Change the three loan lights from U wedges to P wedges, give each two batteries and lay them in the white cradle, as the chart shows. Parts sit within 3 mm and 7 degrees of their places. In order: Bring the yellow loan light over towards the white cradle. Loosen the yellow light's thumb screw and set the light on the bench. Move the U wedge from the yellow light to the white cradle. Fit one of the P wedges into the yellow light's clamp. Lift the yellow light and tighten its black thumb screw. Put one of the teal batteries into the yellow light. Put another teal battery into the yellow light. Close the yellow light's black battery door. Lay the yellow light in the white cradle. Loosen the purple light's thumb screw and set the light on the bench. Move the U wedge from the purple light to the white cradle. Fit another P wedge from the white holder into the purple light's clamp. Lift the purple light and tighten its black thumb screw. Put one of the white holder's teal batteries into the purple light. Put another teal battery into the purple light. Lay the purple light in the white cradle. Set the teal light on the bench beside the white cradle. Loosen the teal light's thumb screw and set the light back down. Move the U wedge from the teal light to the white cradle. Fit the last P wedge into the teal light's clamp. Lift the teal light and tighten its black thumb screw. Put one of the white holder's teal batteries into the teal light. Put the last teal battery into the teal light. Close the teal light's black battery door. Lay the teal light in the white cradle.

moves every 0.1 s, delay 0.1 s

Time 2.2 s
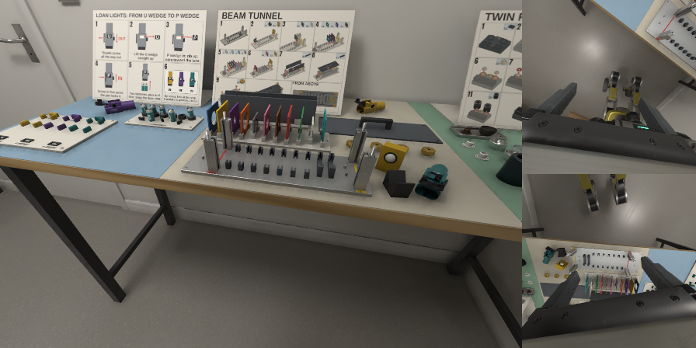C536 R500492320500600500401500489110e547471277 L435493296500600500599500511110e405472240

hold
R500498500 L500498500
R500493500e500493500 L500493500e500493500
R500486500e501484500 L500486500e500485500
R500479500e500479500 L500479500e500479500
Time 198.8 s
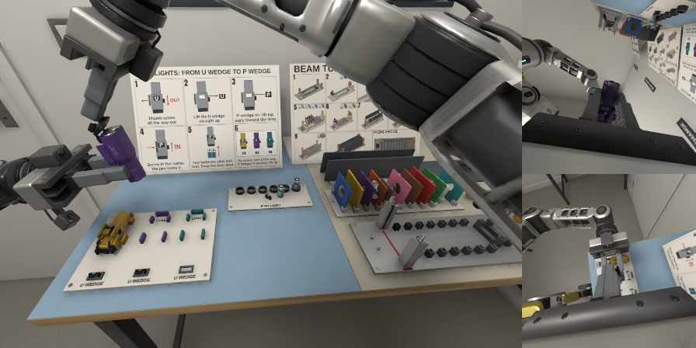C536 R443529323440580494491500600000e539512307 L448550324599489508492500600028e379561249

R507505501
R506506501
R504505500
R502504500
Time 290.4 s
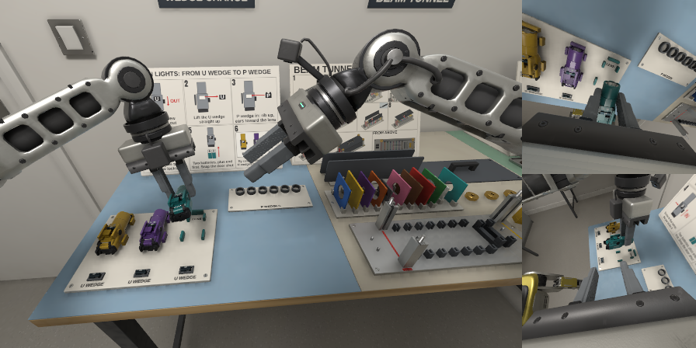C536 R495549321424565494492500600040e599535297 L462577334513599493598489519028e405542289

L504531507512511514500
L502533503507506507500
L501531501502502502500
L500523500500500500500
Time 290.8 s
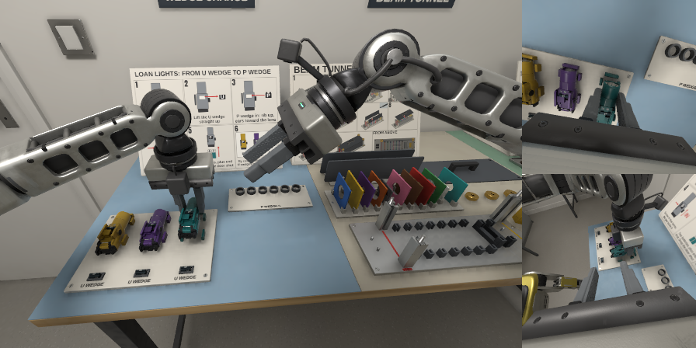C536 R495549321424565494492500600040e599535297 L463590336500600504600500508028e407546289

L500515500
hold
hold
L499500500
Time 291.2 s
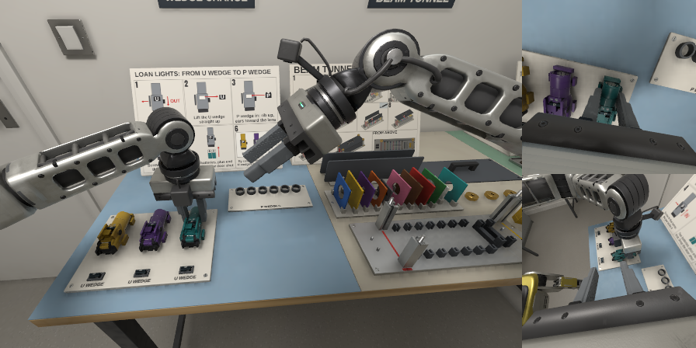C536 R494549321424565494492500600040e599535297 L463594336500600504600500508028e407548289

hold
L500501500500500500512
hold
L499501499
hold
L500498500
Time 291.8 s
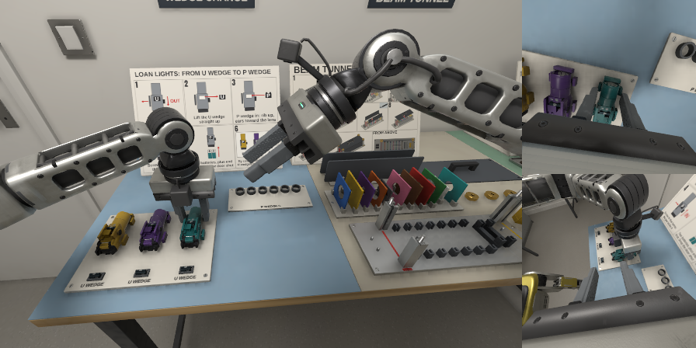C536 R494549321424565494492500600040e599535297 L463594336500600505600500508040e407548289

L500488500
L501475499
L501463495
L501456490e497472502
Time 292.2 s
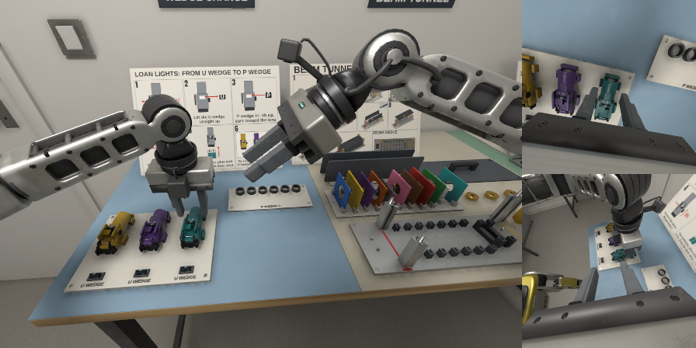C536 R495549321424565494492500600040e599535297 L463587335500600504600500508040e407546289

L501455484e494463500
L501459480e492462496
L501467482e495467496
L501476486e497473496
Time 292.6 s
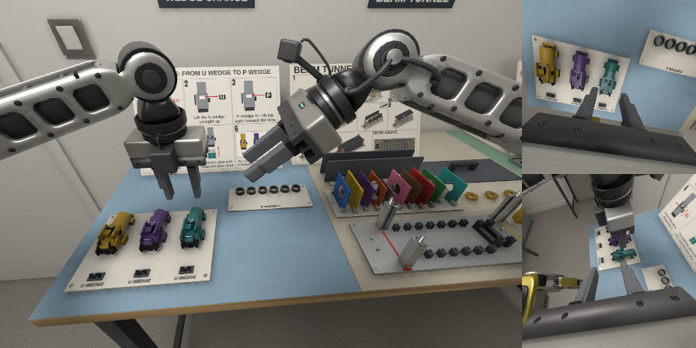C536 R494549321424565494492500600040e599535297 L464568328500600505600500508040e404529288

R500501500 L501488492e498486497
Le500494499
hold
hold
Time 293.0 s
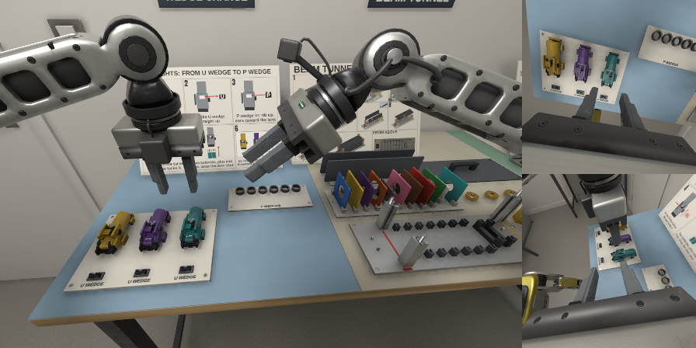C536 R494549321424565494492500600040e599535297 L464564325500600504600500508040e403525287

hold
hold
hold
hold
